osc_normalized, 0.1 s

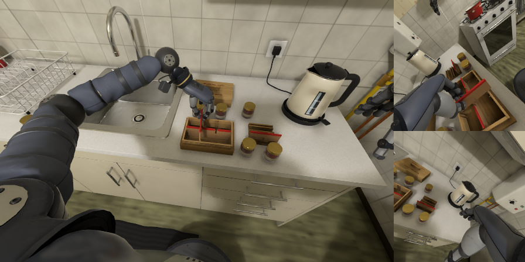R 439 -220 292, 0 0 -100, 100 0 0, 96, tips 15 -12 123, 21 106 124, 4 106 125, -13 107 122, -28 104 102. L 530 162 113, -3 -5 -100, -19 98 -4, 0, tips 15 -38 124, 23 -53 125, 6 -52 126, -10 -43 56, -22 -42 51. Camera 121 28 533, 61 23 -76, 35 -94 0

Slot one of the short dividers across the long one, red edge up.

[0.000, 0.000, 0.000, 0.000, 0.000, 0.000, -1.00, 0.000, 0.000, 0.000, 0.000, 0.000, 0.000, 0.000, 0.000, 0.000, 0.000, 0.000, 0.000, 0.000, 0.000, 0.000, 0.032, 0.013, -0.023, 0.001, 0.033, -0.032, 1.00, 0.000, 0.000, 0.000, 0.000, 0.000, 0.000, 0.000, 0.000, 0.000, 0.000, 0.000, 0.000, 0.000, 0.000, 0.000]
